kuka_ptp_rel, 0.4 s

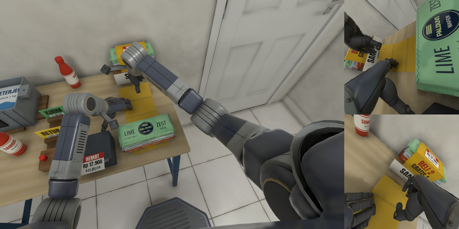R joints -2 56 -37 55 15 -77 31, 645 -31 61, -12 -1 -99, 99 2 -12, 21, tips 17 20 106, 17 68 106, 6 43 74, -10 40 66, -21 39 60. L joints 12 29 -32 84 24 -78 -35, 536 80 13, 8 20 -98, -60 79 11, 96, tips 15 29 113, 20 -121 114, 4 -123 115, -13 -123 111, -29 -118 91. Torso joints 584. Base. Head -18 56. Camera 100 -22 613, 53 -17 -83, -31 -95 0

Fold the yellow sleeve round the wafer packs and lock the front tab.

R: PTP_REL {A1 -6.54, A2 8.54, A3 3.09, A4 -26.11, A5 5.08, A6 9.87, A7 -6.25}
R: GRIP(24.0)
R: SET_index({index_x -0.6, index_y 3.7, index_z 0.8})
L: PTP_REL {A1 0.00, A2 -0.06, A3 -0.02, A4 0.12, A5 -0.06, A6 -0.04, A7 0.04}
